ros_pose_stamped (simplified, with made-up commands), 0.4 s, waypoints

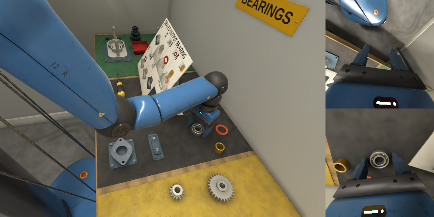R 530 -290 17, 0 0 -100, 0 100 0, 68. L 205 216 99, 0 0 -100, 0 100 0, 60. Base. Camera 119 -483 537, 50 49 -71, 76 -64 9
right_pose: {position: {x: 0.5296, y: -0.2895, z: 0.0168}, orientation: {x: 0.000, y: -1.000, z: 0.001, w: 0.000}}
right_gripper: {position: 0.0680}
left_pose: {position: {x: 0.2051, y: 0.2157, z: 0.0988}, orientation: {x: 0.000, y: -1.000, z: 0.000, w: 0.000}}
left_gripper: {position: 0.0600}
base: {forward: 0.0000, left: 0.0000, turn_left: 0.000}

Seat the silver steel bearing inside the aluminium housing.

right_pose: {position: {x: 0.5294, y: -0.2895, z: 0.0168}, orientation: {x: 0.000, y: -1.000, z: 0.001, w: 0.000}}
right_gripper: {position: 0.0400}
left_pose: {position: {x: 0.2050, y: 0.2157, z: 0.0988}, orientation: {x: 0.000, y: -1.000, z: 0.000, w: 0.000}}
